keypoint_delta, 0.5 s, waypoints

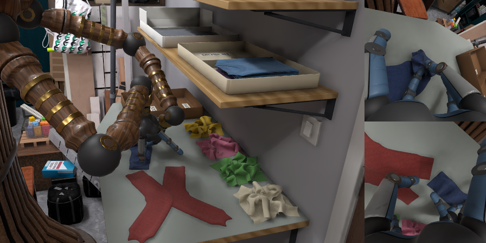R -135 669 1162, 0 100 0, -3 0 100, 50, tips 0 -35 179, 146 0 157, -1 35 178, -146 0 157. L -194 714 1394, -63 62 46, -50 -79 37, 1, tips 0 9 181, 116 0 177, 1 -11 179, -115 0 177. Camera 1552, 1 41 91, 100 -3 0

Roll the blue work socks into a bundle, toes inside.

R500500500500500500500500500t500500500i500500500m500500500r500500500 L500497500502504498497496501t500493492i515500492m499515488r484500491
